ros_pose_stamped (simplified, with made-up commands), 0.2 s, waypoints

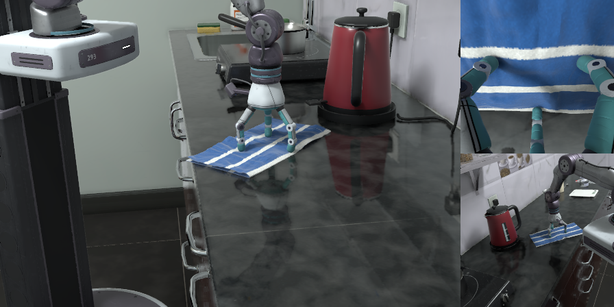R 490 80 12, 1 0 -100, 63 78 1, 97, tips 0 -55 123, 48 28 123, -48 28 123. Camera 948 -949 429, -43 82 -36, 89 46 -2
pose: {position: {x: 0.4897, y: 0.0798, z: 0.0124}, orientation: {x: 0.335, y: 0.942, z: 0.003, w: 0.006}}
gripper: {position: 0.0973}
thumb: {thumb_x: 0.0000, thumb_y: -0.0551, thumb_z: 0.1226}
index: {index_x: 0.0485, index_y: 0.0280, index_z: 0.1226}
middle: {middle_x: -0.0477, middle_y: 0.0275, middle_z: 0.1232}

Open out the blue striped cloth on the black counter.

pose: {position: {x: 0.4786, y: 0.0702, z: 0.0100}, orientation: {x: 0.256, y: 0.967, z: 0.002, w: 0.005}}
gripper: {position: 0.0957}
thumb: {thumb_x: 0.0000, thumb_y: -0.0551, thumb_z: 0.1234}
index: {index_x: 0.0465, index_y: 0.0270, index_z: 0.1236}
middle: {middle_x: -0.0472, middle_y: 0.0277, middle_z: 0.1234}
